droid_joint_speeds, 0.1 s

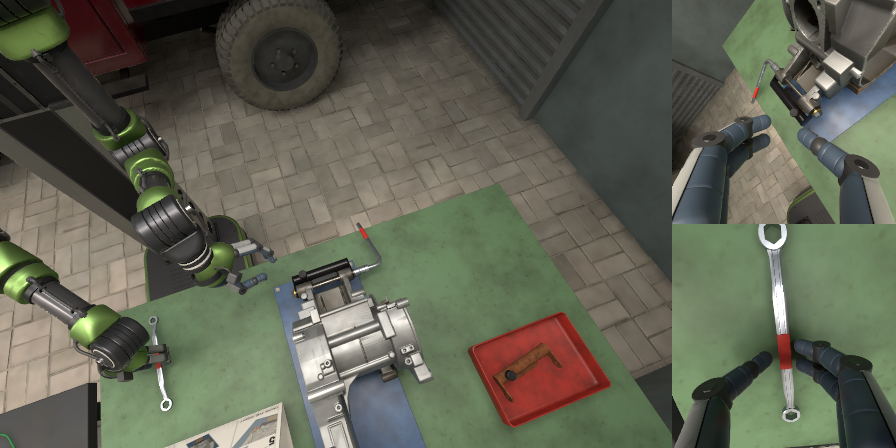R joints -40 29 46 -29 -98 -52, 498 66 805, -1 5 -100, -6 100 5, 24, tips 0 -21 146, 12 20 147, -12 20 147. L joints 18 -6 124 0 -92 103, 431 423 1010, 1 66 -75, 64 -58 -50, 29, tips 0 23 145, 12 -22 147, -12 -22 146. Torso joints 724. Base. Camera 709 529 1682, -43 10 -90, 33 94 -5

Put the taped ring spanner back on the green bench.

[0.00, 0.05, -0.18, 0.01, 0.11, 0.06, 0.81, 0.000, 0.000, 0.000, 0.000, 0.000, 0.000, 0.000, 0.000, 0.000, 0.00, 0.00, 0.00, 0.00, 0.00, 0.00, 0.77, 0.000, 0.000, 0.000, 0.000, 0.000, 0.000, 0.000, 0.000, 0.000, 0.000, 0.000, 0.000, 0.00]
